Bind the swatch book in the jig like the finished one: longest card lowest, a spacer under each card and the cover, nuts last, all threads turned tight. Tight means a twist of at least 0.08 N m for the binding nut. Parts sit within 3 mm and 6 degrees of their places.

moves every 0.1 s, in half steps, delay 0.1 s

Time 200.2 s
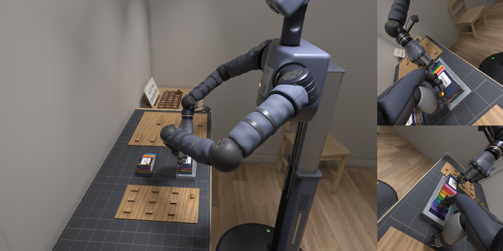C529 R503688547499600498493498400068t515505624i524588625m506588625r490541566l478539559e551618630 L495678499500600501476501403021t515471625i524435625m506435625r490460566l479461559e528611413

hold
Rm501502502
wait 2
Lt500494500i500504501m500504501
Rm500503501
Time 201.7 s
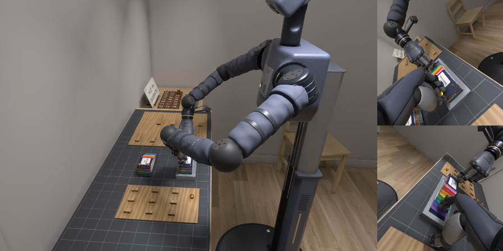C529 R503688547499600498492498400068t515505624i524588625m506588625r490541566l478539559e551618630 L495678499500600501471501404008t515464624i523443625m506440625r491460562l479461556e528612414

Rm500503501 L496500501500584500500r499500497l500500498
L497500501500594500500
L497500501500598500500r500499498l500499498
L497500501498600499500
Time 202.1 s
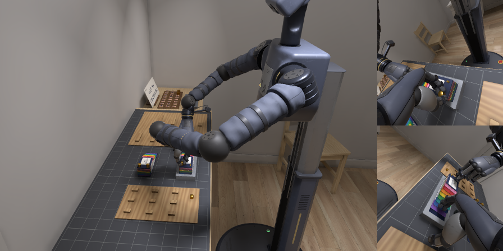C529 R503688548499600498493498400068t515505624i524588625m506588625r490541566l478539559e551618630 L495679499500600500423500437007t516464624i523442625m506440625r490460559l479460553e520611427

L497500501498600499500
L497500501498600499500t498490496r499499499l500499499
L499500502498600499500
L499500502499598502500
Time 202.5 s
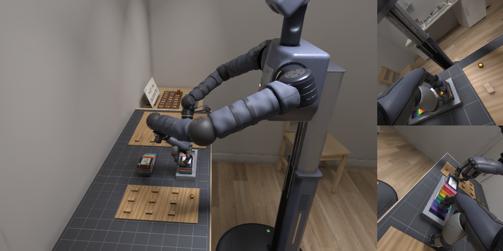C529 R503688548499600498493498400068t515505624i524588625m506588625r490541566l478539559e551618630 L494679499500600501400500507007t516464624i523442625m506440626r490459557l479459552e513608445

L499500502499598502500t498490497r500499499
Rm500502502 L499500502498600499500
L499500502498600499500
L499500502499600502500
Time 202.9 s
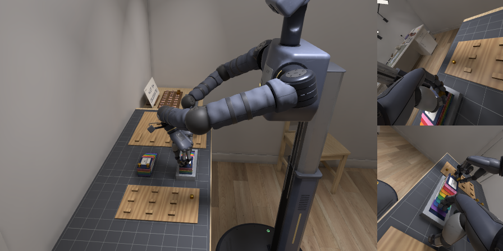C529 R503688548499600498493498400068t515505624i524588625m506588625r490541566l478539559e551618630 L494679500500600501432500573008t516464624i523443625m506440625r490458556l478458551e510604455

L499500502499600502500
L500500500500598500500
L500500500500598500500t497491497i500503499r500499499
L500500500500598500500
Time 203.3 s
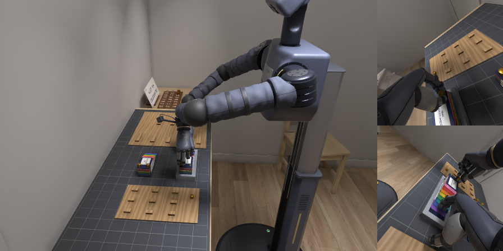C529 R503688548499600498493498400068t515505624i524588625m506588626r490541566l478539559e551618630 L494679500500600500501500600008t516464624i523443625m507440626r490458556l478458551e508598456

L500500500500598500500
L500500500500596500500e499476460
L498500499500596500500
Rm500502501 L499500497500598500500
